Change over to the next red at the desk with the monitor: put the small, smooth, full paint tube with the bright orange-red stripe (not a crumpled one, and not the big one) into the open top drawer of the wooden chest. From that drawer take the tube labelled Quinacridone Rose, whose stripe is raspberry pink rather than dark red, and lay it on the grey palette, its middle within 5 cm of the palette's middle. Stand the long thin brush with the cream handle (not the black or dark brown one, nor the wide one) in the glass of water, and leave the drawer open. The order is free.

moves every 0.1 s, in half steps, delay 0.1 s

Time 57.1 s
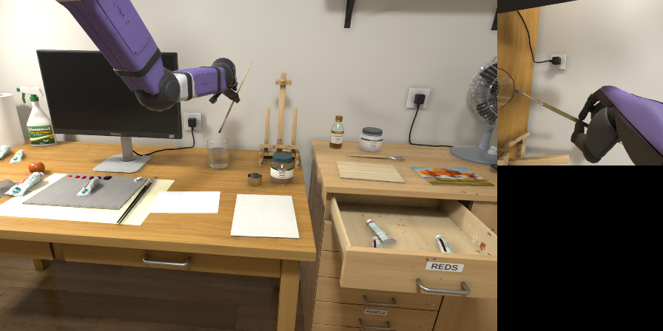C521 R483552558551567554442480579000t518539604i520555603m507532573r492529566l483531558e446524434

hold
hold
hold
R493528496498498499500
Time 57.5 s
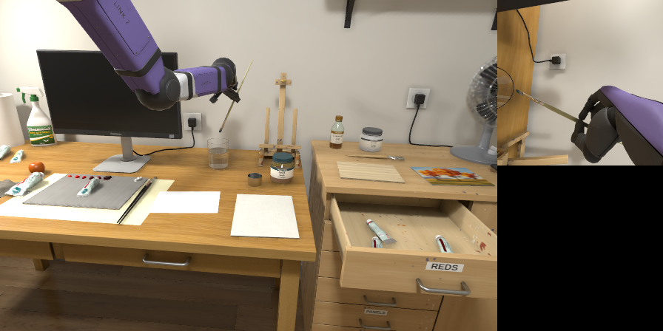C521 R483552558551567554442480579000t518540604i520556603m507532573r492529566l483531558e446524434

R486556493495496497500
R481570490493494496500
R482568491495494497500
R487566491494496501500
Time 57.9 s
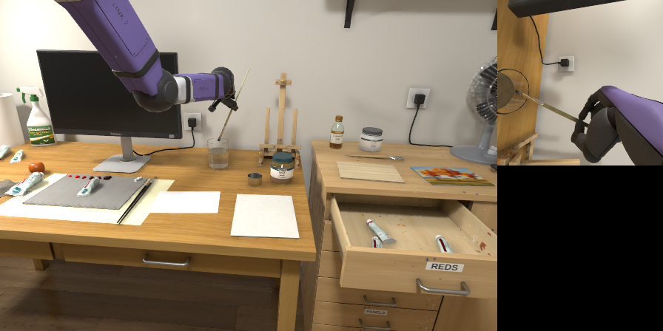C521 R480562557551568553439484578000t518540603i520556604m507532573r492529566l483531558e445525433

R490560493495498504500
R494552498497500505500
R494550498497500508500
R496548499497500508500
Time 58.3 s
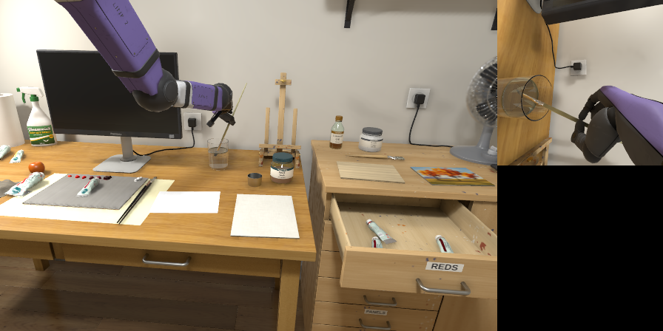C521 R477577555548571552438485577000t518540603i520556604m507532573r492529566l483531558e445524435

R498542499498500506500
R497524498498500503500
hold
R500500500
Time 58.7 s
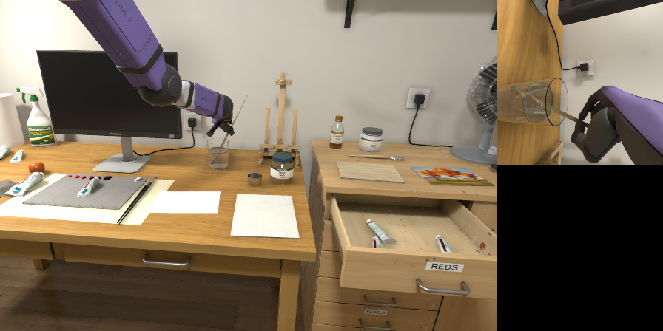C521 R477584555545573551439484578000t518540603i520556604m507532573r492529566l483531558e446523437

hold
Rt500503498i500497498
Rt500501499i500499499r500500499
Rt500499500i500501500r500501500l499500500
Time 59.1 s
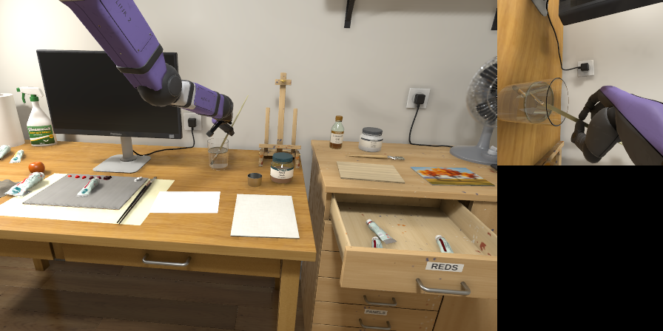C521 R477584555545573551439484578000t518539603i519556603m507532573r492529566l483531558e446523437

Rt500497501i500502501r499500500l499500500
Rt500496501i500504501r499500500l501500500
Rt500491501i499510502m500500504r500500504l501500504
Rt498485501i498516501m500502507r500501507l500501505
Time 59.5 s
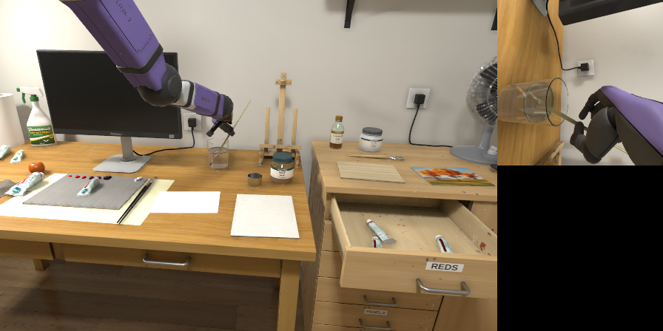C521 R477584555545573551439484578000t518535604i519561605m507532574r491529567l482530559e446523437

Rt499489501m500502510r500501507l500501505
Rt499492501m500503509r500502507
Rt500497499i499502500l500501506
R497498498m500502504r500501503l500501506
